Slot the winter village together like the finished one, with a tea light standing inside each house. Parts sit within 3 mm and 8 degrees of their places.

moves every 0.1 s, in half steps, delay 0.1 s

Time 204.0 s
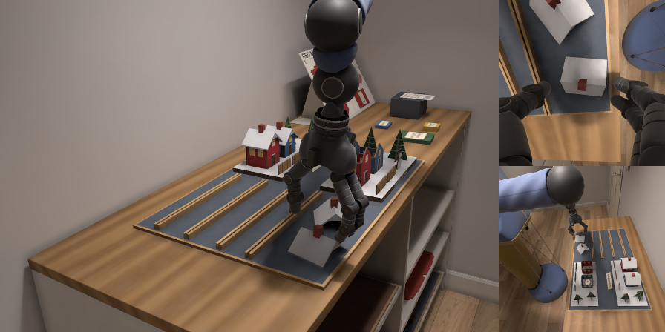C521 R530606453493599508570511430095t500441677i515558678m485558678e572475537

hold
R499522497e496514498
R501544498
R501548498
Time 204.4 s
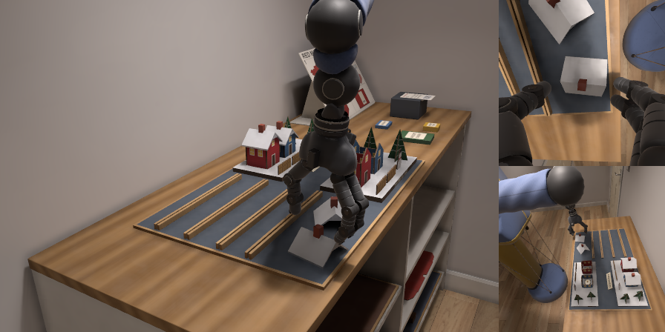C521 R530608453493599508570511430095t500441677i515558678m485558678e571476536

R501538498
R501518498
R502504496
hold
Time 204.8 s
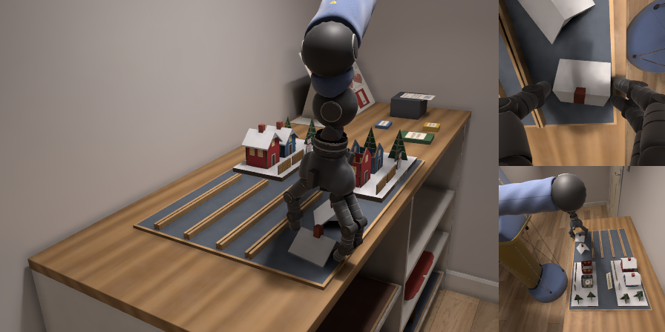C521 R530616453493599508570511430095t500441677i515558678m485558678e570482536

hold
Rt500505500i500495500m500496500
Rt500513500i500488500m500489500
Rt500512500i500488500m500488500
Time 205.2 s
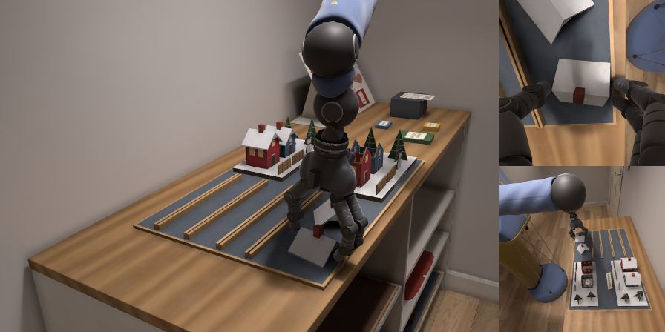C521 R530616453492599508570511430094t500441677i515557678m485558678e570482536

Rt500499500i500499500m500501500
Rt500501500i500498500m500500499
Rt500506499i500496500m500497499
R501496498t500510499i500494500m500494500
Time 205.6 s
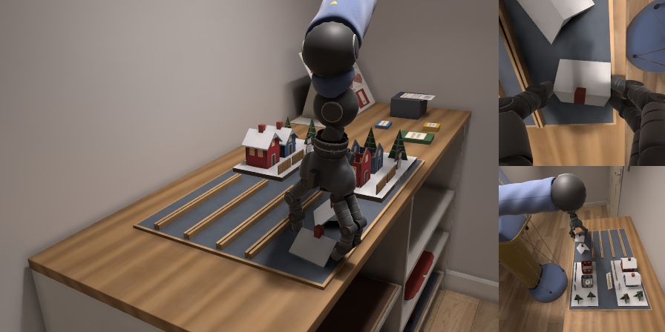C521 R530616453492599508570511430083t500446677i515552678m485553678e570482536

R501480498
R502460501501498498500t500511499i500490499m500491499
R512442524i500489499m500491499
R526434549500496500500m500491499e558448550
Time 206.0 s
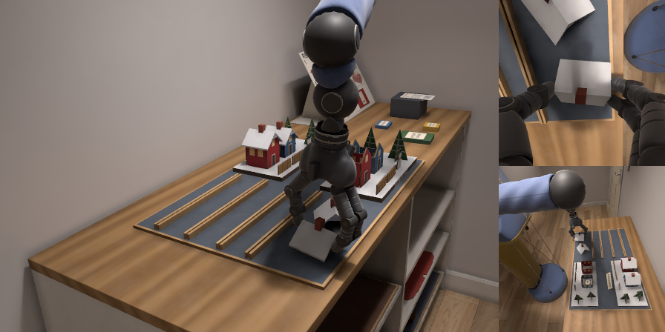C521 R531609455493599508571511430079t500449676i515551678m485551678e573477538

R537438573500494500500m500492500e576448561
R541446582500494500500e587458567
R541452586501496498500e594466571
R541456586501496498500e597470565
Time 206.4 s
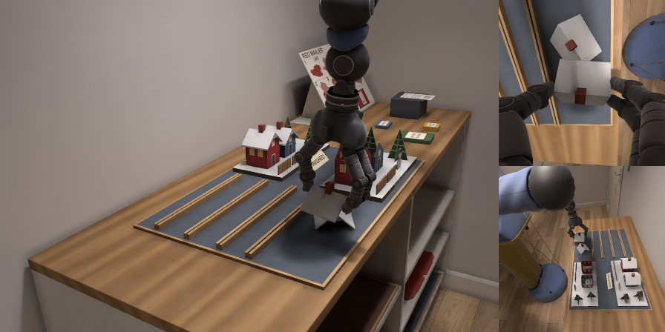C521 R538599470492599508573511433079t500449676i515551678m485551678e586468548

R542460589501496498500e606472565
R543464587501494498500e610478563
R544466590e610482556
R544468590501496498500e611484550
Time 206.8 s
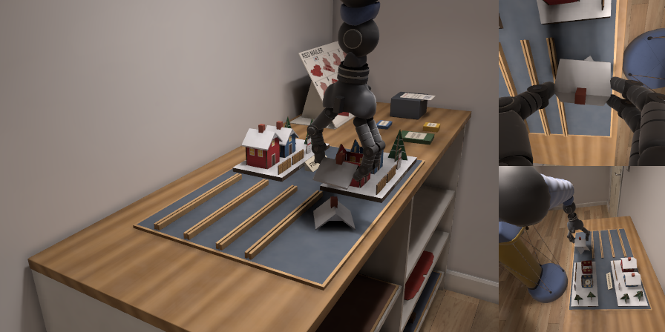C521 R547591489492599507576510436079t500449676i515551678m485551678e607462561

R543470592501494498500e617488548
R543474592e614492540
R545476592500496500500e619498536
R546478591500494500500e617502530
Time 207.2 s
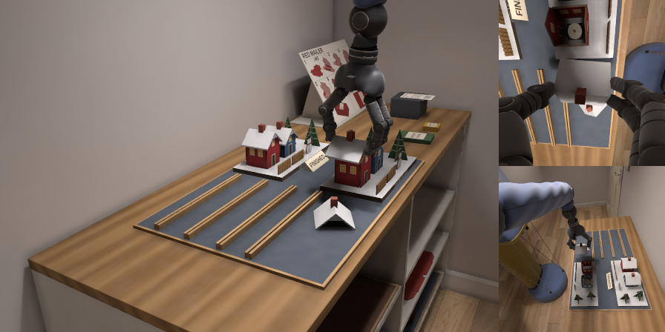C521 R556585509493600507578510438079t500449676i515551678m485551678e631459571

R547482593e612510526
R545488592501496498500e606512521
R544496594501496498500e604516517
R544502594503496499500e598522514
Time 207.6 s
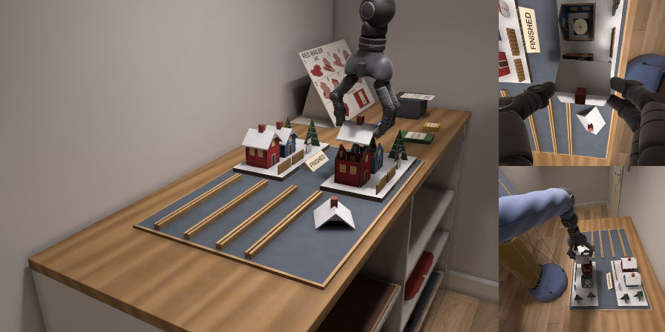C521 R566583530493600505580509441079t500449676i515550678m485551678e655460577

R546516591503496499500e587528511
R542532584501494498500e579530509
R531548563
R518554539502496501500
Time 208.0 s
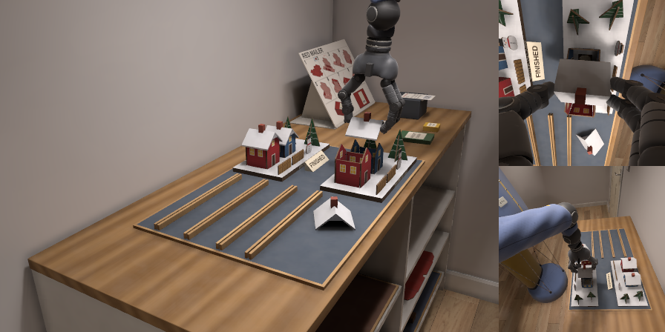C521 R575588549493600505583508444079t500449676i515550678m485551678e674465579

R507548517
R503534504
R502516496
hold
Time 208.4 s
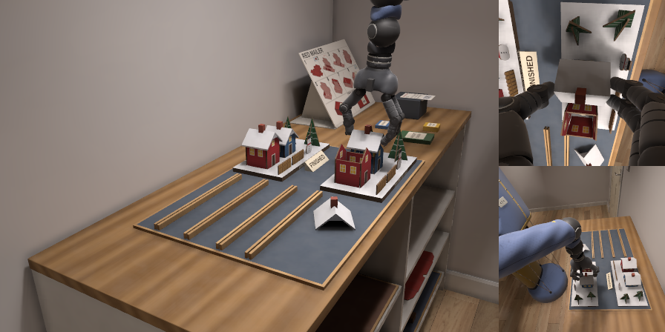C521 R576598553493600505583509446079t500449676i515550678m485551678e677471580

hold
hold
R499498497
R498500499498500499500
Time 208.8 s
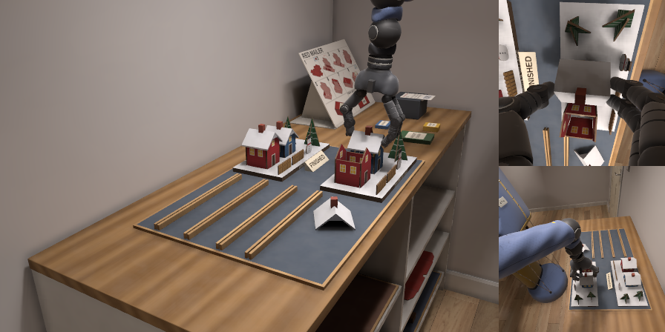C521 R577598553493600506583509445079t500449676i515550678m485551678e677471580

R496504498
R499504497498500499500
R499504497
R501504498
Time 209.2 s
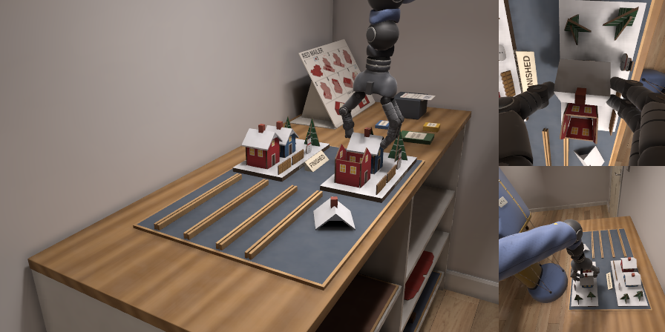C521 R576599553494600504583508445079t500449676i515550678m485551678e676472580

R499508497
R500508496
R500508496
R502508496
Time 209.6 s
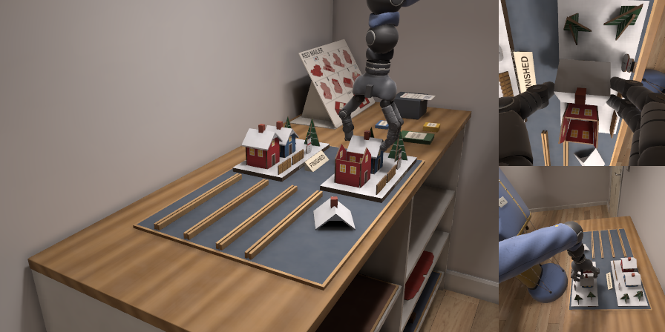C521 R576601553493600504583508445079t500449676i515550678m485551678e676473580

R502508496
hold
hold
hold
Rt500508500i500493500m500494500
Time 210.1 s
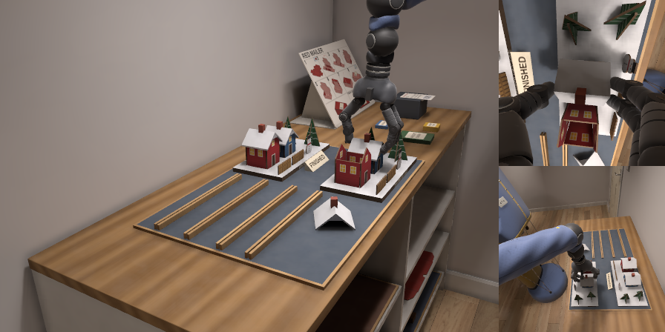C521 R576603553493600504583508445081t500448677i515551678m485552678e676474580

Rt500503500i500497500m500498500
Rt500499500i500501500m500501500
Rt500498500i500502500m500502500
Rt500497500i500503500m500503500
Rt500496500i500504500m500504500
Rt500493500i500506500m500506500
Rt500495500
hold
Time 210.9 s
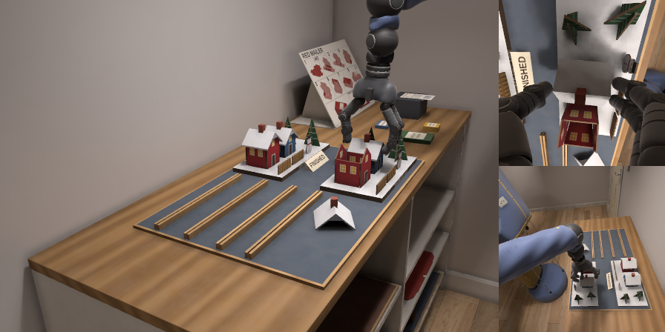C521 R576603553493600504583508445093t500441677i515557678m485557678e676474580

Ri500501500m500501500
R499494497
R499478497e507488499
R500458496500502500500e506480496
R494436481500512500500e500472496
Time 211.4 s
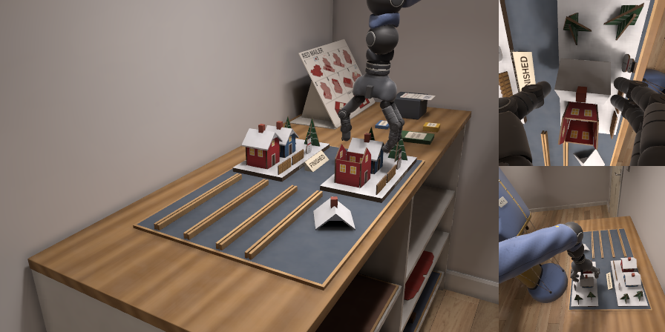C521 R576600553493600504583508445096t500440677i515558678m485558678e676473580

R484422465500524500500e485470495
R471434438500532500500e458466494
R460458416502534501500
R452480404503536499500
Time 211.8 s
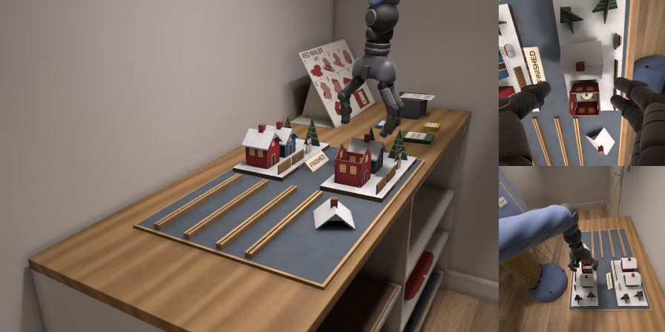C521 R572587544493600506572509431096t500440677i515558678m485558678e672465579

R451492403501538498500
R452502401500538500500e391494485
R453508402499536502500e392494479
R455512403500536500500e389500475
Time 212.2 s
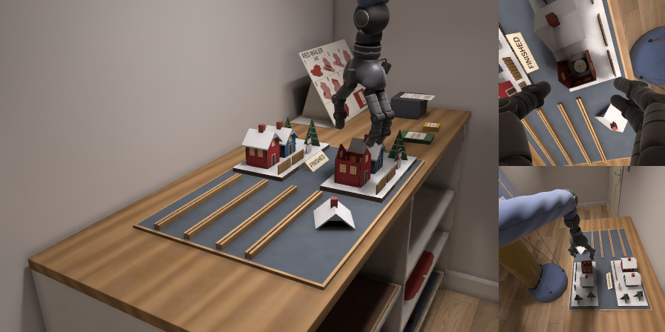C521 R562586524495600509551510414096t500440677i515558678m485558678e649462576

R458518402500538500500e386510469
R455522403500538500500e386514464
R454524405500538500500e387518458
R457532408500536500500e392528456
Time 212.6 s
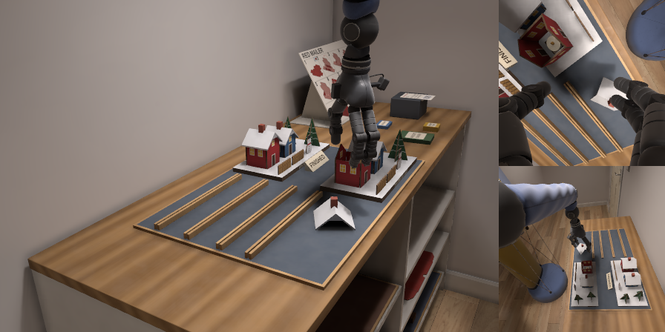C521 R552591504498599510525511404096t500440677i515558678m485558678e623462569

R460538412500536500500e397532452
R464542421500534500500e404512446
R472544436502530501500e418506449
R483540462501520503500e454514472
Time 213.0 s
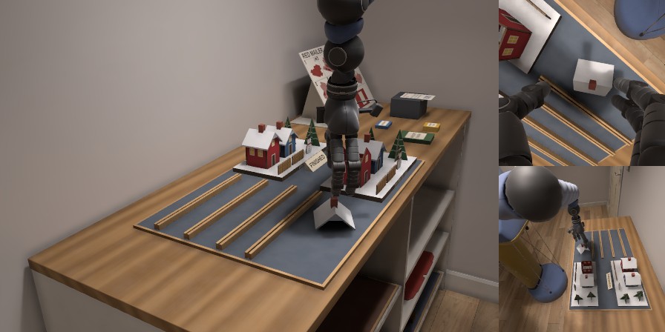C521 R544600487501599512500512401096t500440677i515558678m485558678e599466557

R495534484499510502500e485522495
R501520498
hold
hold
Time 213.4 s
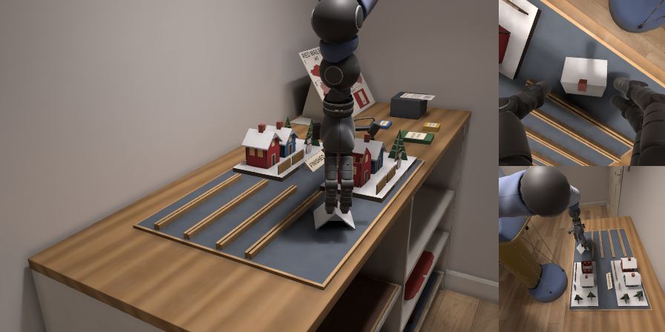C521 R542606484502599512493512401096t500440677i515558678m485558678e592468553

hold
R500522496
R499544497
R501548498
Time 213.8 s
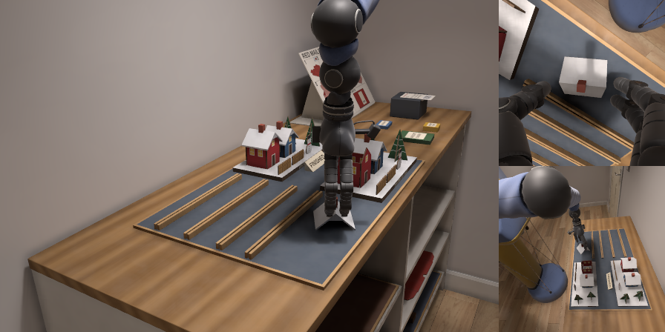C521 R542609483502599511493511401096t500440677i515558678m485558678e591470553

R500536500
R501518498
R502504496
hold
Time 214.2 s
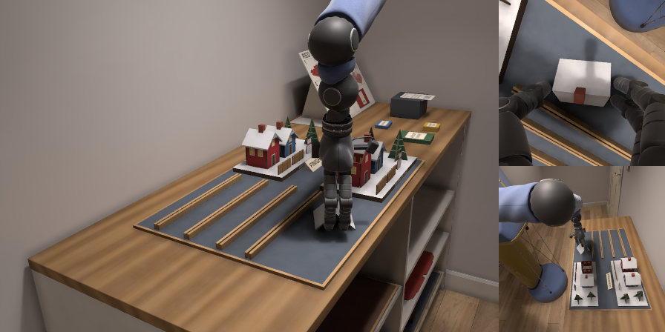C521 R542616484502599511493511401096t500440677i515558678m485558678e590477553

hold
Rt500504500i500496500m500496500
Rt500512500i500488500m500488500
Ri500488500
Rt500509500i500495500m500495500
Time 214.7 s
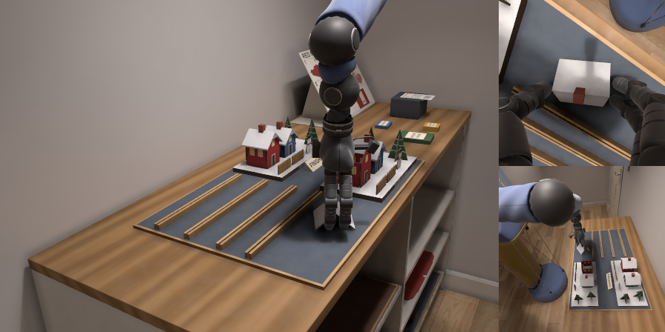C521 R542616484501599511493511401087t500445677i515554678m485554678e590477553

Rt500501500i500499500m500499500
Rt500505500i500496500m500496500
Rt500509499i500492499m500493499
Rt500510499
R501494498t500511499i500491499m500491499
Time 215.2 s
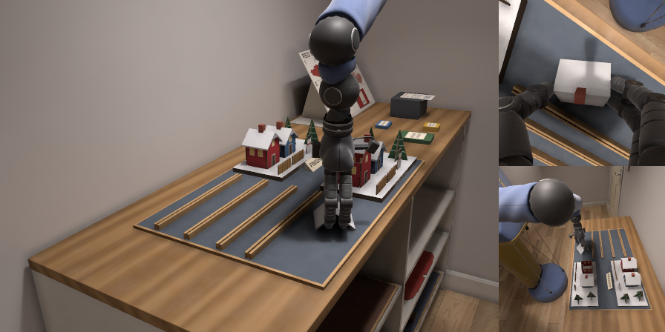C521 R542616484501599511493511401081t500448677i515551678m485551678e590476553

R502480501500496500500
R504464506500488500500
R511450519500478500500e534458517
R517444533500468500500e550452525
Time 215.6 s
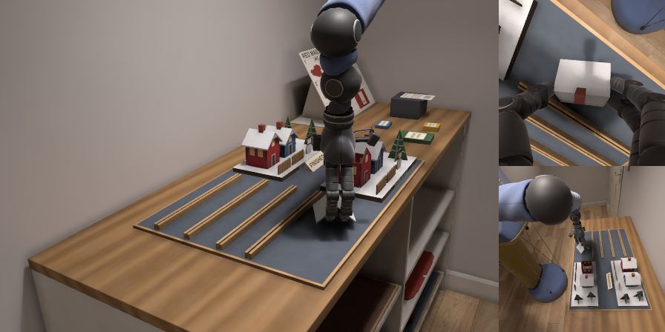C521 R543611485501599511499511401080t500448677i515550678m485550678e592474554

R522442545500464500500e566454534
R524448550499464497500e573462537
R525454553499464497500e578466537
R523456557500464500500e579468534
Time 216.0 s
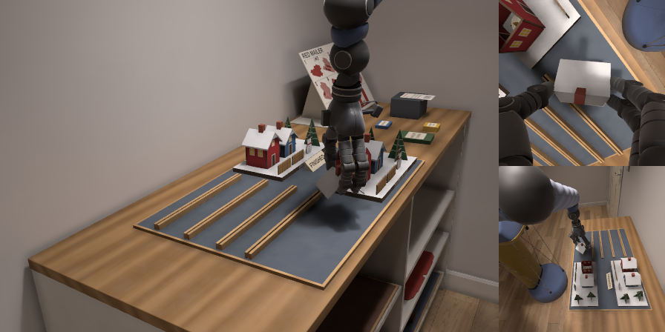C521 R547600495498599510524510404080t500448677i515550678m485550678e604464560

R525458556500466500500
R527460557501466498500
R528462559501464498500
R527466561501464498500
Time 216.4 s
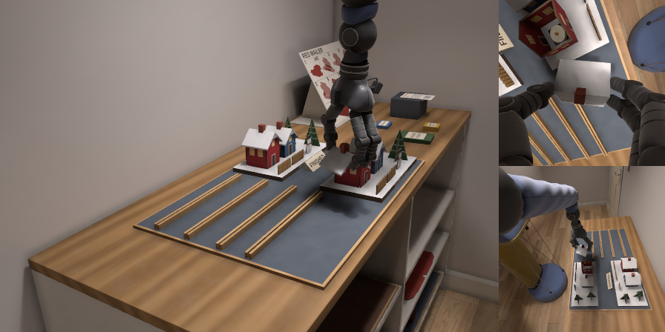C521 R552592508496600509549510413080t500448677i515550678m485550678e621457567

R527468561500466500500e588486525
R529472562500466500500e589490523
R530478565500464500500e588496520
R529488562501464498500
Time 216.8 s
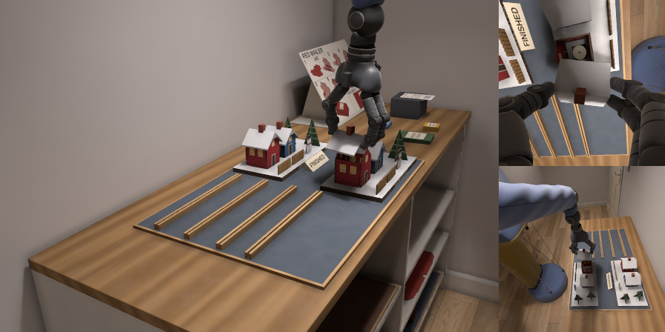C521 R558586521494600507569509429080t500448677i515550678m485550678e640454572

R522510549501470498500
R516530535503476499500
R509538518502486501500
R503530504e511536510
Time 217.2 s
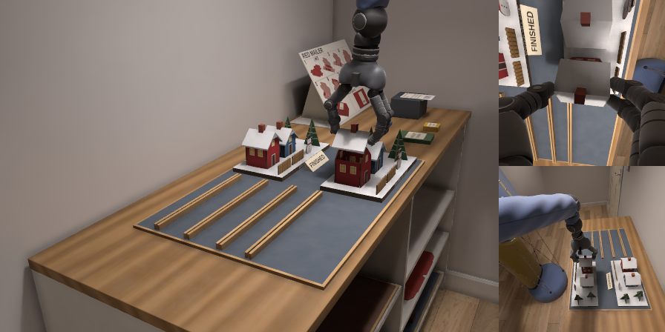C521 R563590531494600506583509445080t500448677i515550678m485550678e651456575

R500516496e505528507
Re504518505
hold
hold
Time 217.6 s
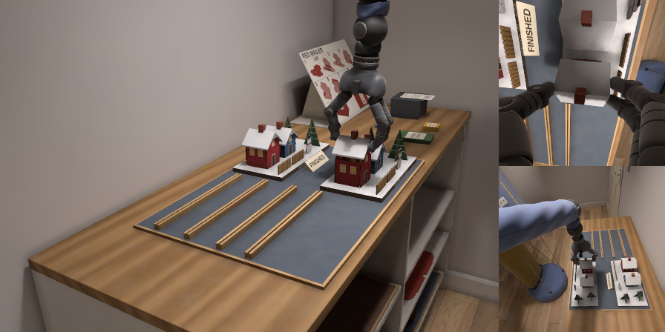C521 R563593532493600506583509445080t500448677i515550678m485550678e652461577

hold
R499500497500498500500
R498504499
R501506498
R501506498
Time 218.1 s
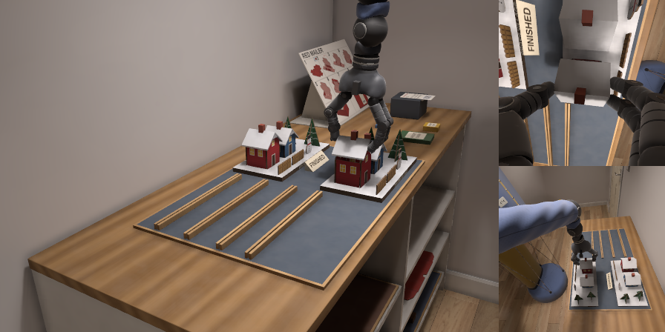C521 R563594532493600506584509446080t500448677i515550678m485550678e652461577

R500506496502500501500
R499508497
R499508497
R501508498
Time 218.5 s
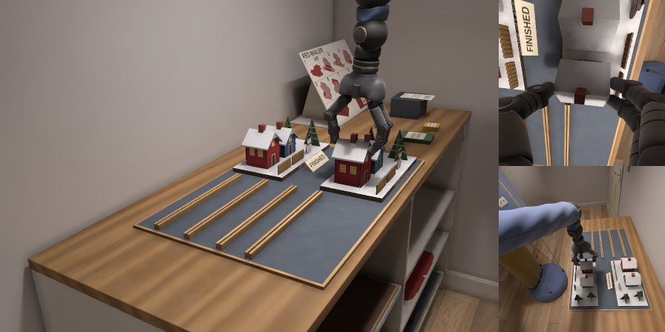C521 R563596532493600506584510446080t500448677i515550678m485550678e652463577

R502508496
R502506496
hold
hold
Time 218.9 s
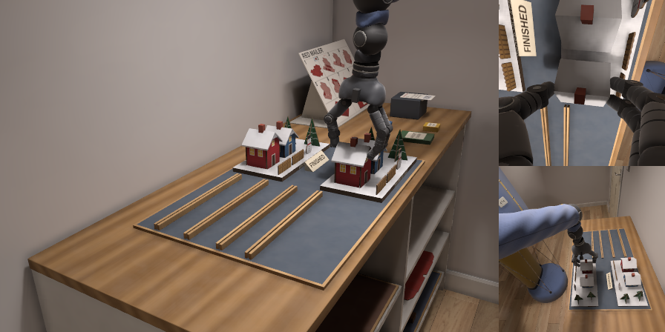C521 R563598532493600506584510446080t500448677i515550678m485550678e651464577

hold
Rt500506500i500495500m500496500
Rt500501500i500499500m500499500
Rt500499500i500501500m500501500
Rt500497500i500503500m500503500
Rt500497500i500504500m500504500
Rt500494500i500507500m500507500
hold
Ri500503500
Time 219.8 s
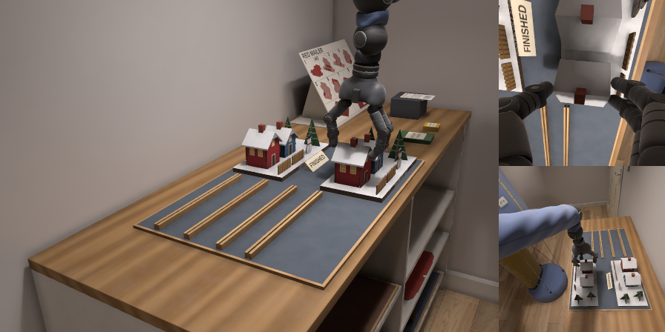C521 R563598532493600506584510446092t500442677i515557678m485556678e651464577

Ri500501500m500501500
hold
R501490498
R502470501
R507444508
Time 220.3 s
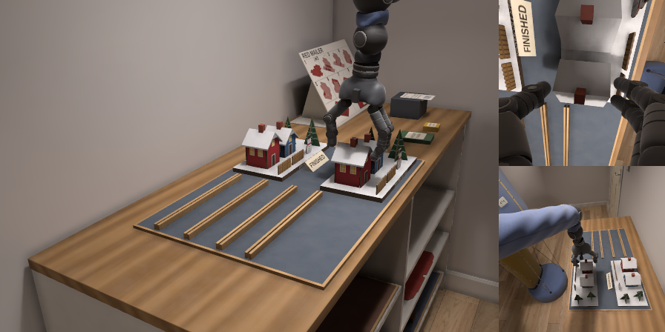C521 R563597532493600506584510446096t500440677i515558678m485558678e652463577

R515416519e548462498
R522400527e564454497
R523394530e570454495
R524402532e568462494
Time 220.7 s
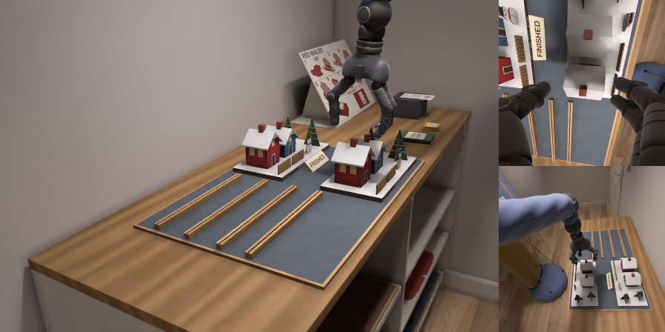C521 R566583536492599506584510446096t500440677i515558678m485558678e661456577

R523412534e557472493
R518438527e545484496
R511476517
R504502505
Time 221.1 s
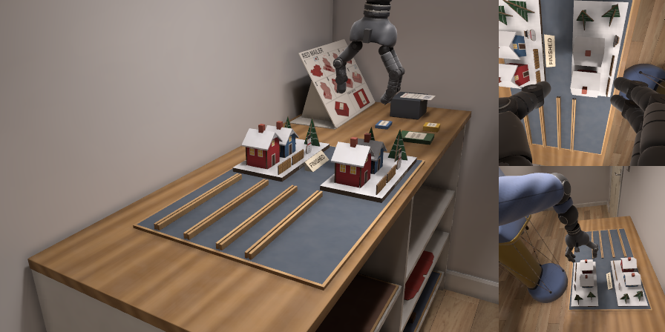C521 R570565543492599506584510446096t500440677i515558678m485558678e673449575

R500506500
hold
hold
hold
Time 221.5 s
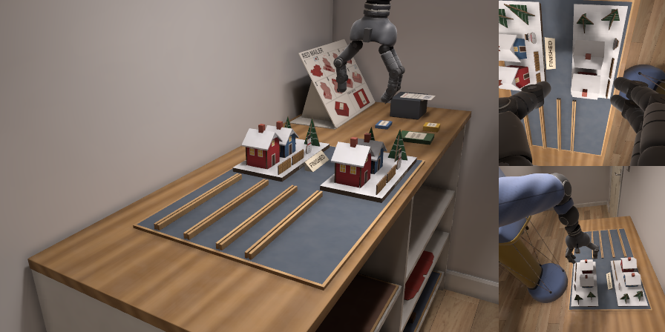C521 R571566545493600506584510446096t500440677i515558678m485558678e674450575

hold
hold
hold
hold
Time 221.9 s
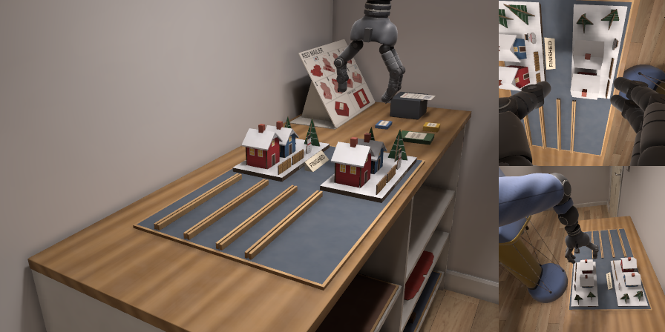C521 R571566544493600506584510446096t500440677i515558678m485558678e674450575

hold
R502496496
hold
hold
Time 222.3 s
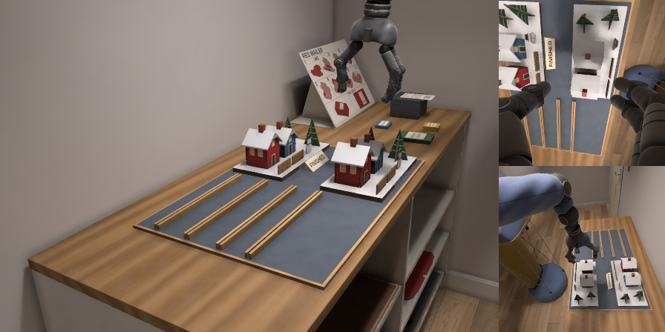C521 R571566544493600506584510446096t500440677i515558678m485558678e674450575

hold
hold
hold
hold
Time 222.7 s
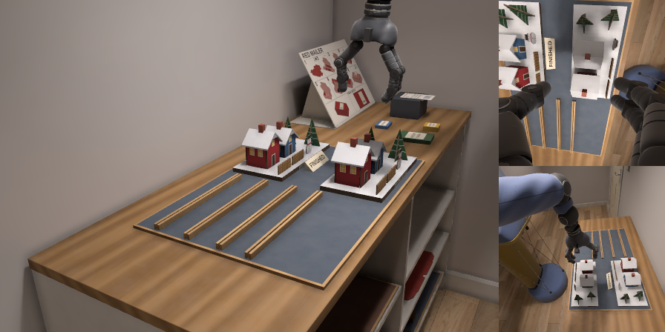C521 R571566544493600506584510446096t500440677i515558678m485558678e674450575

done
